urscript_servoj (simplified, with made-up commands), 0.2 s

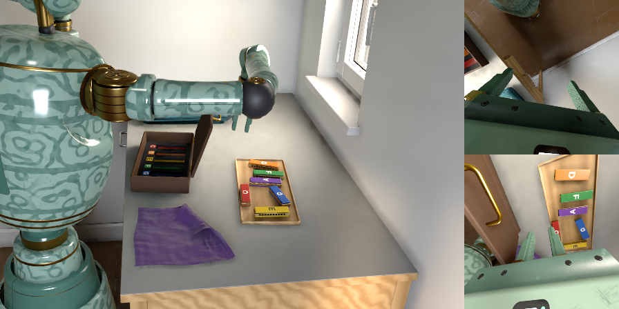R joints 100 57 -91 96 -117 110 -33, 495 -309 963, -10 10 -99, 58 -80 -14, 28. L joints -14 119 25 124 138 -90 69, 391 339 1033, 0 0 -100, 0 100 0, 110. Torso joints 288. Base. Camera -700 -1081 1617, 74 49 -47, 57 -82 4
right: servoj([1.7490, 0.9987, -1.5814, 1.6759, -2.0451, 1.9259, -0.5745])
right: rq_move(191)
left: servoj([-0.2389, 2.0689, 0.4397, 2.1566, 2.4152, -1.5675, 1.2073])
left: rq_move(0)
set_torso([0.288])
set_base([0.000, 0.000, 0.0000])

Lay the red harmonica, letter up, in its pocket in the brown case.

right: servoj([1.6737, 1.1173, -1.5918, 1.7728, -2.0861, 1.8204, -0.5508])
right: rq_move(175)
left: servoj([-0.2387, 2.0697, 0.4398, 2.1572, 2.4148, -1.5674, 1.2082])
set_base([0.000, 0.000, 0.0005])
